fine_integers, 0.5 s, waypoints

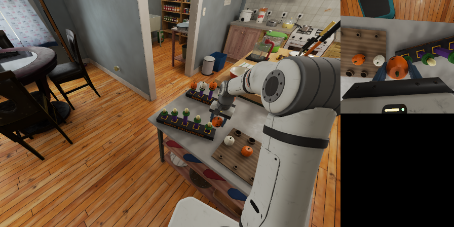R 557 183 183, 0 0 -100, 12 99 0, 54. Base. Camera -4 188 745, 63 33 -71, 46 -89 0
55660,18303,18309,-1818,-31338,46,5412,0,0,0

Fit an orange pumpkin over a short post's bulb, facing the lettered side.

56680,37875,22634,-6253,-30748,31,5203,2,0,5
